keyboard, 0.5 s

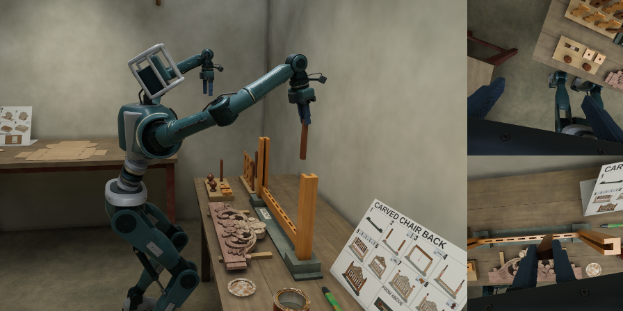R 267 213 1264, 24 97 8, 32 0 -95, 21. L -143 190 2013, 0 100 0, 33 0 -95, 110. Base. Camera 1419, 1 27 96, 100 -2 0

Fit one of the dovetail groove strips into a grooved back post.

R> x20 B 10 -62 -7.4
